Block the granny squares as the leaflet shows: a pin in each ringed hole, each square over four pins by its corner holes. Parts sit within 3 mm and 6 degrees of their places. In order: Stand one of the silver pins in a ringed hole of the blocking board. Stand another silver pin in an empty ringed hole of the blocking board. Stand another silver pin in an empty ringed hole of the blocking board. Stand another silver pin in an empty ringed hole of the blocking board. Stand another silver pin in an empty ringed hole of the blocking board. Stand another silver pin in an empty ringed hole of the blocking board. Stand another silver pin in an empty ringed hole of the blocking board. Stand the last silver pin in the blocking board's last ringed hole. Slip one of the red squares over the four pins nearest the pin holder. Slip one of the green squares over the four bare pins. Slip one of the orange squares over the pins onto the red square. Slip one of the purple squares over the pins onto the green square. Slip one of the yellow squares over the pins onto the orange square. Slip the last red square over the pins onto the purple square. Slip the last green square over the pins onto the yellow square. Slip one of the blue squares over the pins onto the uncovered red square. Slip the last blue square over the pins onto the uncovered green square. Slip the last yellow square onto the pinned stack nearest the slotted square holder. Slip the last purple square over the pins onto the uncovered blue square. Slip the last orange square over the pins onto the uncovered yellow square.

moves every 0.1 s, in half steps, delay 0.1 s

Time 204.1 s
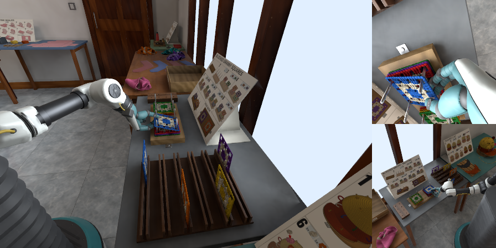C534 R474595392574529561472595489010t515534624i524559625m506560625r490542558l478541552e399551305

R495498499497500518500
R490502499497498523500r500499504l500500502
R486502499495498524500
R480502498496500521500r500500502l500500502
R477500497497500515500
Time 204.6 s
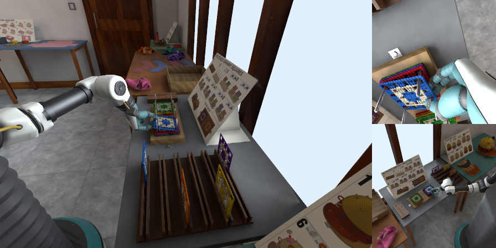C534 R472597392568541561458590487011t515534624i524560625m506560625r490541564l478539557e403550305

R480502498499500510500i500501500r500500501l500500502
R485502497500500507500
Rl501500501
R500498500
R503498501
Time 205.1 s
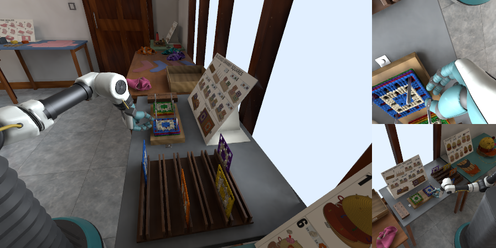C534 R468598391564548560449585486012t515534624i524560625m506560625r490541565l478539559e403550305

R505498501
hold
R503496501
hold
R500496500
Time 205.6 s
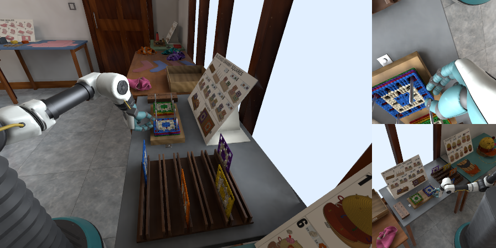C534 R469598391564548560449585486012t515534624i524561625m506560625r490541566l479540559e404550305

hold
hold
R490486499503506501500
R482476497508516502500t500496500i500504500m500504500
R481476490520534502500
R485480481530550504500
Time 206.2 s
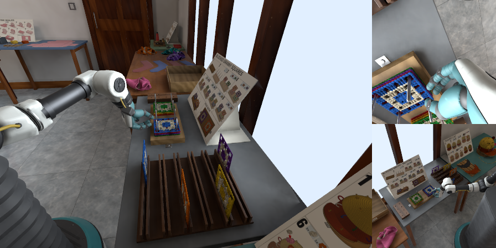C534 R468596391567547558448585490013t515533624i524561625m506561625r490541566l479540559e403550304

R487480473535560505500
R492478466538566506500
R494478462539568508500
R498478460539568508500
R501478458539568508500
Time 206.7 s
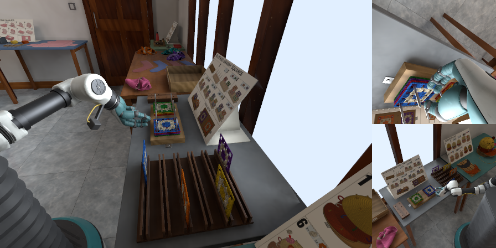C534 R467590381589538525455575548020t515530624i524565625m506564625r490541566l479540559e393553296

R502478455540568509500
R504476454540568509500
R507476452540566509500
R509478451541566511500
R511478450543568510500
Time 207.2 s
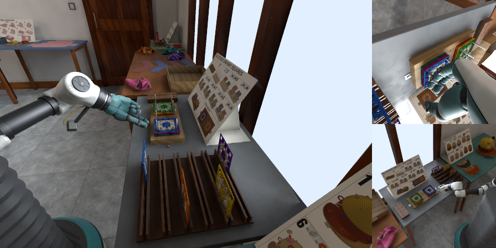C534 R468585367588544484492547588020t515530624i524565625m506564625r490541566l479540559e389553289

R511480450543566510500
R512482449543566510500
R513482451543566510500
R513484451543566510500
R512486452543566507500
